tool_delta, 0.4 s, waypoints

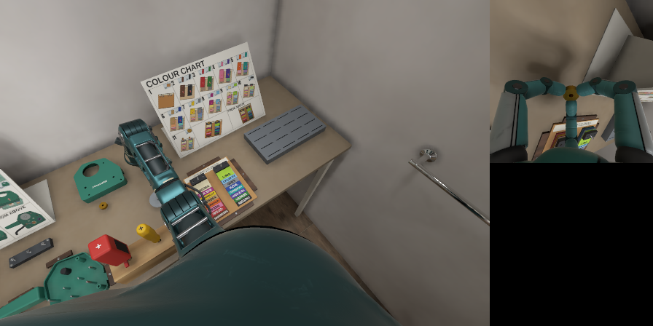R -309 679 463, 18 86 47, 82 -40 41, 20, tips 0 -19 136, 15 9 136, -16 9 136. Base. Head 9 57. Camera 723, 0 84 54, 100 0 0

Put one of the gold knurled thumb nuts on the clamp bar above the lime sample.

R490535504496537419485t500503499i496497497m505496497 B500500500 E499500
